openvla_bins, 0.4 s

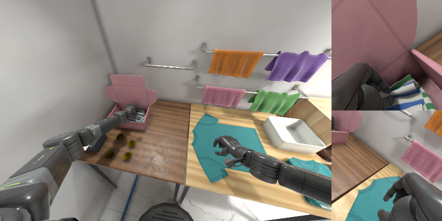R 252 190 574, -19 53 83, -6 -85 53, 8, tips 15 30 124, 15 64 125, 7 44 74, -10 40 66, -22 39 59. L -232 13 905, 7 33 94, -12 94 -32, 0, tips 15 -37 124, 17 -52 125, 7 -45 63, -10 -43 56, -22 -42 51. Base. Head 8 42. Camera 1434, 0 -73 -68

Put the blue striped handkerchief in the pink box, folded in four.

128 128 128 128 128 128 23 128 128 128 128 128 128 128 128 128 128 128 128 128 128 128 129 125 131 130 128 127 0 128 128 128 128 128 128 128 128 128 128 128 128 128 128 128 128 128 128 128 128
